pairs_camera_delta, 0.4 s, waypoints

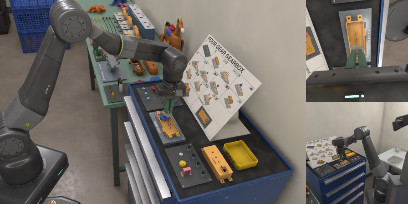R 61 31 1065, -6 78 62, -95 14 -28, 7. Base. Camera 771, 6 -78 -62

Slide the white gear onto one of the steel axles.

position x=+0 y=+2 z=+1 rotation rx=-0.5 ry=+0.4 rz=-0.4 grip=-7 | base forward=+0 left=+0 turn_left=+0.0
